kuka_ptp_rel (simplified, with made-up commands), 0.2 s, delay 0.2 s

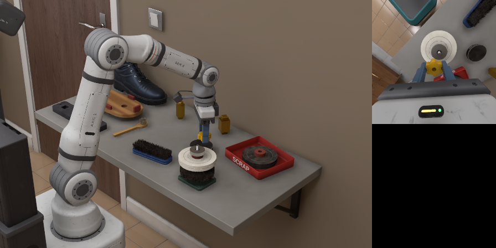R joints 10 14 107 -1 59 -155, 522 -83 188, 0 -1 -100, 57 82 -1, 39. Torso joints 418. Base. Camera -728 -1241 1169, 62 62 -48, 71 -71 1

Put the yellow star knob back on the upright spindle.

PTP_REL {A1 -0.60, A2 0.46, A3 1.29, A4 -0.22, A5 -1.95, A6 -1.30}
GRIP(29.5)
